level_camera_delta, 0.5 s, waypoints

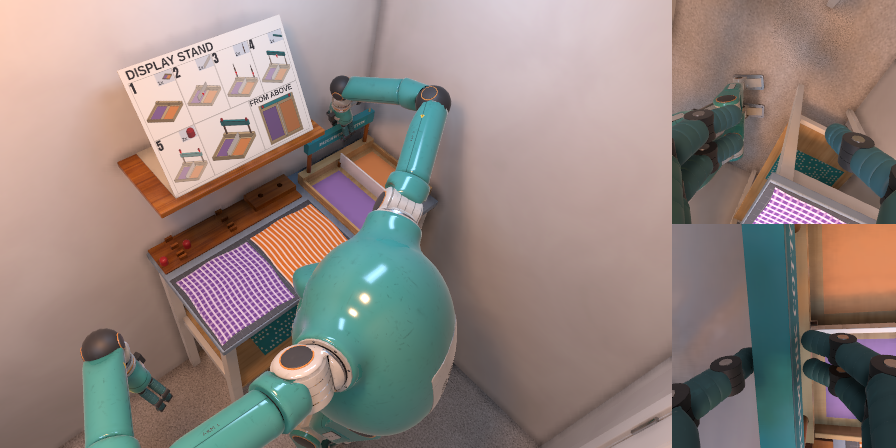R 107 1099 1308, 6 95 31, 65 19 -74, 29, tips 0 -25 144, 12 20 146, -12 21 146. L -324 1123 398, 15 99 -1, -89 14 43, 60, tips 0 39 146, 12 -38 146, -12 -38 146. Base. Camera 1270, 7 77 63, 100 -8 0

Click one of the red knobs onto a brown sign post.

R491470495498500500503t500500501i500504500m500502500 L500500500500500500501t500500500i500500500m500500500 B500500500
